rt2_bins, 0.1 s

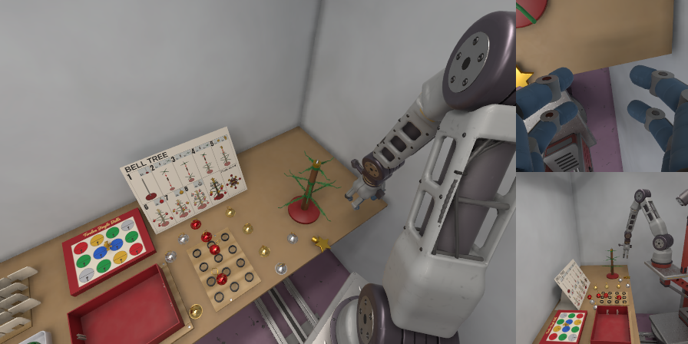R 419 -378 203, 2 -24 -97, -36 -91 22, 50, tips 18 -33 147, 18 33 147, -18 33 147, -18 -33 147. Base. Camera 360 223 939, 43 -46 -78, -73 -68 0

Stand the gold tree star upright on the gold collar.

0 125 136 109 132 116 145 153 128 128 128 128 128 128 128 128 128 128 128 128 128 128 128
